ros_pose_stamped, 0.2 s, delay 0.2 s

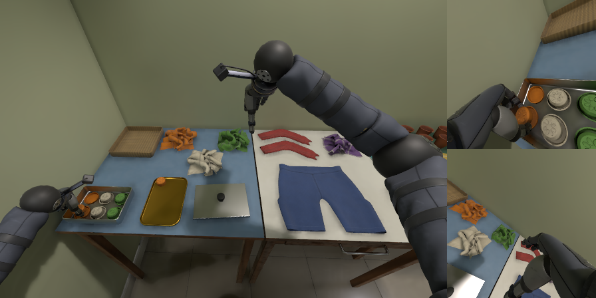R 606 -76 323, 0 0 -100, 100 0 0, 96, tips 15 -12 123, 21 106 124, 4 106 125, -13 107 122, -28 104 102. L 456 520 37, 0 0 -100, -70 -71 0, 19, tips 15 -22 125, 15 -69 126, 7 -44 66, -10 -41 60, -22 -41 54. Base. Head 0 43. Camera 133 1 635, 73 1 -68, 1 -100 0
right_pose: {position: {x: 0.6059, y: -0.0760, z: 0.3226}, orientation: {x: -0.707, y: -0.707, z: 0.000, w: 0.000}}
right_gripper: {position: 0.0960}
right_thumb: {thumb_x: 0.0149, thumb_y: -0.0120, thumb_z: 0.1231}
right_index: {index_x: 0.0211, index_y: 0.1056, index_z: 0.1242}
right_middle: {middle_x: 0.0039, middle_y: 0.1063, middle_z: 0.1253}
right_ring: {ring_x: -0.0126, ring_y: 0.1067, ring_z: 0.1216}
right_little: {little_x: -0.0282, little_y: 0.1043, little_z: 0.1022}
left_pose: {position: {x: 0.4560, y: 0.5196, z: 0.0367}, orientation: {x: 0.926, y: -0.378, z: 0.000, w: 0.002}}
left_gripper: {position: 0.0195}
left_thumb: {thumb_x: 0.0147, thumb_y: -0.0218, thumb_z: 0.1247}
left_index: {index_x: 0.0149, index_y: -0.0687, index_z: 0.1258}
left_middle: {middle_x: 0.0068, middle_y: -0.0438, middle_z: 0.0663}
left_ring: {ring_x: -0.0097, ring_y: -0.0411, ring_z: 0.0596}
left_little: {little_x: -0.0215, little_y: -0.0406, little_z: 0.0541}
base: {forward: 0.0000, left: 0.0000, turn_left: 0.000}
head: {pan: 0.009, tilt: 0.754}

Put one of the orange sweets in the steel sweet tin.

right_pose: {position: {x: 0.6059, y: -0.0761, z: 0.3226}, orientation: {x: -0.707, y: -0.707, z: 0.000, w: 0.000}}
left_pose: {position: {x: 0.4564, y: 0.5194, z: 0.0269}, orientation: {x: 0.924, y: -0.383, z: 0.000, w: 0.001}}
left_gripper: {position: 0.0045}
left_thumb: {thumb_x: 0.0150, thumb_y: -0.0286, thumb_z: 0.1238}
left_index: {index_x: 0.0151, index_y: -0.0610, index_z: 0.1242}
left_middle: {middle_x: 0.0067, middle_y: -0.0438, middle_z: 0.0662}
left_ring: {ring_x: -0.0098, ring_y: -0.0413, ring_z: 0.0595}
left_little: {little_x: -0.0212, little_y: -0.0406, little_z: 0.0540}
